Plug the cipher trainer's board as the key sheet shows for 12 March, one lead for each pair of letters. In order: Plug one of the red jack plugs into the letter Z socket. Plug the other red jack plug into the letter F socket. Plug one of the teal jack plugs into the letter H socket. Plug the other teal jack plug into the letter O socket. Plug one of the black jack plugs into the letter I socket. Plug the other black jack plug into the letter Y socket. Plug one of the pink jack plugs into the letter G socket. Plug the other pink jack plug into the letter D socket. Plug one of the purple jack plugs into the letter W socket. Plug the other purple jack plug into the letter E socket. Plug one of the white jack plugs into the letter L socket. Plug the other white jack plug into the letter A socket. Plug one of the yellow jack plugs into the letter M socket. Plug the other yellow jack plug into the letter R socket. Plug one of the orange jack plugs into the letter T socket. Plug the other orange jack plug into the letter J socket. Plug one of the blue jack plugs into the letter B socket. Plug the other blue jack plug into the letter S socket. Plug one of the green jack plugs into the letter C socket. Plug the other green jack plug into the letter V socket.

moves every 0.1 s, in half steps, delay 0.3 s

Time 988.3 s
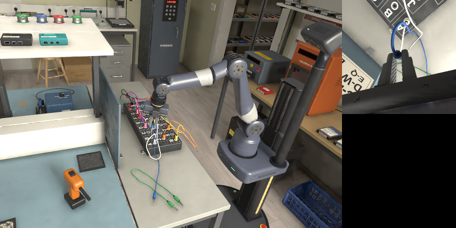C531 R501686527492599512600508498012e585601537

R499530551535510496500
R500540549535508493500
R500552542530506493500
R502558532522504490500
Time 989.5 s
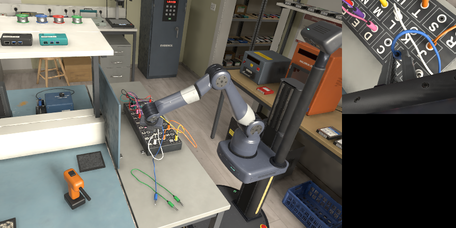C531 R501705547506582557599500490012e568614531

R501508503
R501510503503500499500
R502508501
R502510501
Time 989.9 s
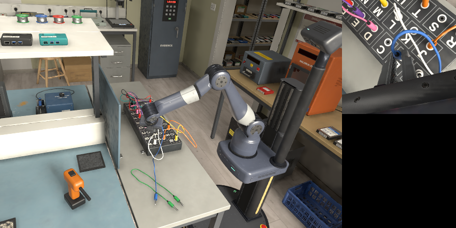C531 R501706547507581558599499490012e568614531

R502514501
R502516501
R502514501
hold
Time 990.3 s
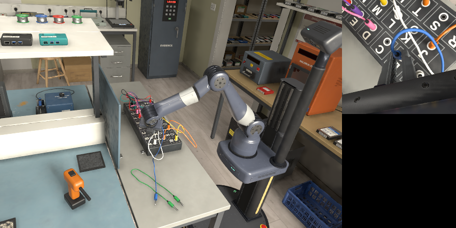C531 R501709547507581559599499490012e567615530

hold
hold
hold
R502508501
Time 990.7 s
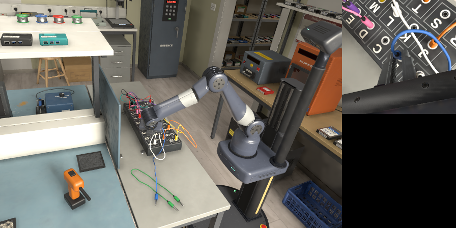C531 R501711547507581559599499490012e565617530

R502518501
R502524501
R502526501
R502526501
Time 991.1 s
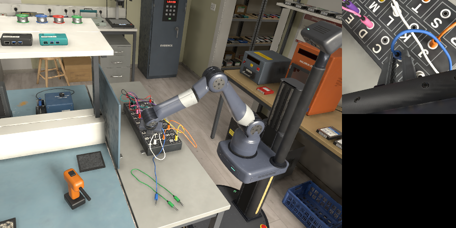C531 R501712547507581559599499490012e565617530

R502530501
R502528501
R502522501
hold
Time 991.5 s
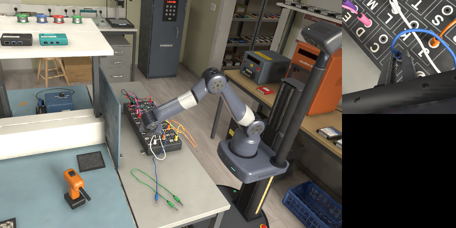C531 R501715547507580560599499490012e564618529

hold
R502506501
R500500500
R500496500
R500492500
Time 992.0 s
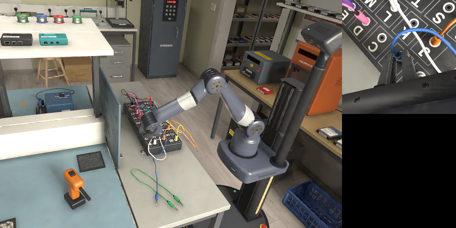C531 R501716547507580559599499489012e563619529

hold
hold
R500492500500500500515
hold
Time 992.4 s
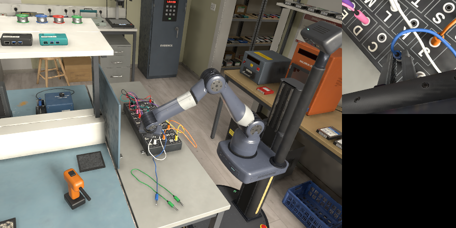C531 R501716547507581559599499489012e564619530

hold
hold
R503494495
R502480482
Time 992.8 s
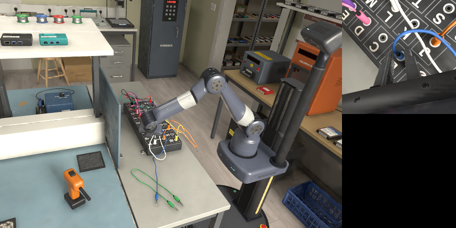C531 R501715547507581558599498490026e564618530

R498462468
R498444458
R498428454
R497416451
